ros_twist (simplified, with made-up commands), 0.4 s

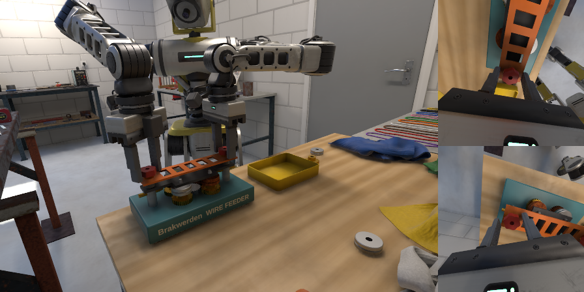R 547 -95 126, 0 0 -100, -87 50 0, 46. L 449 69 125, 0 0 -100, -86 -51 0, 46. Base. Camera 1008 39 327, -95 3 -32, 5 100 -5

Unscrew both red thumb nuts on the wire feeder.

right_twist: {linear: {x: 0.000, y: 0.001, z: -0.004}, angular: {x: 0.00, y: 0.00, z: 0.00}}
right_gripper: {position: 0.046}
left_twist: {linear: {x: 0.000, y: 0.000, z: 0.000}, angular: {x: 0.00, y: 0.00, z: 0.00}}
left_gripper: {position: 0.046}
cmd_vel: {linear: {x: 0.000, y: 0.000}, angular: {z: 0.000}}
